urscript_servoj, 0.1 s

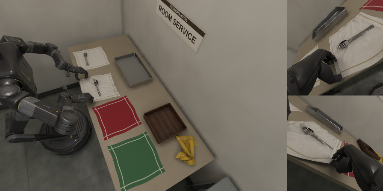R joints 77 50 -124 134 -5 -77 116, 369 -159 826, 25 8 -96, 97 -1 25, 0, tips 17 49 120, 23 59 126, 3 53 124, -13 51 122, -28 53 109. L joints 42 33 -70 127 14 -96 75, 375 82 840, 0 0 -100, -100 0 0, 47, tips 15 -15 124, 21 -77 125, 4 -76 125, -12 -79 122, -28 -79 109. Torso joints 307. Base. Camera 403 -901 1875, 31 47 -82, 89 -45 8
servoj([1.3367, 0.8652, -2.1669, 2.3347, -0.0953, -1.3497, 2.0175]) # right
rq_move(255) # right
set_thumb([0.017, 0.049, 0.120]) # right
set_index([0.023, 0.059, 0.126]) # right
set_middle([0.003, 0.053, 0.124]) # right
set_ring([-0.013, 0.051, 0.122]) # right
set_little([-0.028, 0.053, 0.109]) # right
servoj([0.7412, 0.5824, -1.2303, 2.2094, 0.2491, -1.6707, 1.3013]) # left
rq_move(131) # left
set_thumb([0.015, -0.015, 0.124]) # left
set_index([0.021, -0.077, 0.125]) # left
set_middle([0.004, -0.076, 0.125]) # left
set_ring([-0.012, -0.079, 0.122]) # left
set_little([-0.028, -0.079, 0.109]) # left
set_torso([0.307])
set_base([0.000, 0.000, 0.0000])

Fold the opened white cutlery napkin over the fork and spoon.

set_thumb([0.018, 0.067, 0.110]) # right
set_index([0.020, 0.041, 0.118]) # right
set_middle([0.004, 0.048, 0.121]) # right
servoj([0.7320, 0.5871, -1.2361, 2.2055, 0.2385, -1.6595, 1.3038]) # left
rq_move(152) # left
set_thumb([0.015, -0.019, 0.124]) # left
set_index([0.021, -0.072, 0.125]) # left
set_middle([0.004, -0.071, 0.125]) # left
set_ring([-0.012, -0.074, 0.122]) # left
set_little([-0.028, -0.074, 0.109]) # left
set_base([0.000, 0.000, -0.0001])
